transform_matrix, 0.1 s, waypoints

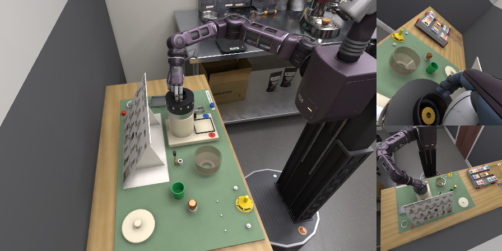R 551 -210 1061, 0 0 -100, 23 97 0, 62, tips 12 2 104, 20 76 105, 5 76 105, -8 34 55, -18 33 50. Base. Camera 637 539 1665, -11 -68 -73, -98 18 -2
matrix: -0.973 0.232 -0.002 0.551 0.232 0.973 0.003 -0.210 0.002 0.003 -1.000 1.061; gripper: 0.062; thumb: 0.012 0.002 0.104; index: 0.020 0.076 0.105; middle: 0.005 0.076 0.105; ring: -0.008 0.034 0.055; little: -0.018 0.033 0.050
base: 0.000 0.000 0.000

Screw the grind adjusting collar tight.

matrix: -0.970 0.243 -0.002 0.552 0.243 0.970 0.000 -0.211 0.002 -0.001 -1.000 1.061; gripper: 0.059; thumb: 0.012 0.005 0.104; index: 0.020 0.074 0.105; middle: 0.005 0.074 0.105; little: -0.018 0.032 0.051
base: 0.000 -0.001 0.000
